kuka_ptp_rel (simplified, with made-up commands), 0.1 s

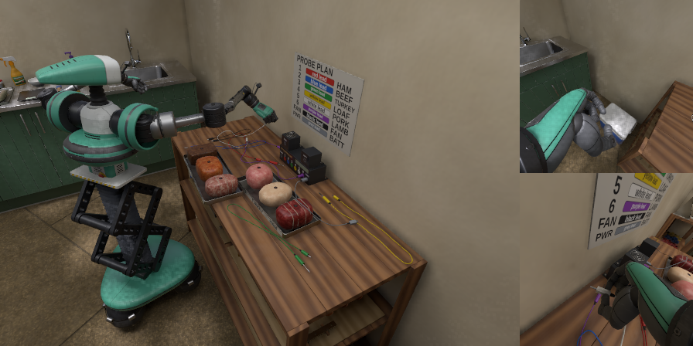R joints 101 53 -99 61 49 -87 123, 621 -560 154, 35 -17 -92, -27 -96 8, 1, tips 18 35 106, 19 56 108, 6 46 62, -10 44 55, -22 42 50. L joints 77 72 -56 116 72 -63 78, 539 211 243, 16 -57 -81, -94 -33 4, 11, tips 17 -28 106, 17 -66 108, 6 -44 74, -10 -40 66, -21 -39 60. Torso joints 264. Base. Camera -841 -1107 905, 75 32 -57, 39 -92 0

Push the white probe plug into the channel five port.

R: PTP_REL {A1 0.49, A2 2.29, A3 0.13, A4 2.44, A5 -0.56, A6 -1.26, A7 0.39}
R: GRIP(0.4)
L: PTP_REL {A1 0.03, A2 0.04, A3 0.02, A4 0.14, A5 -0.03, A6 -0.05, A7 0.10}
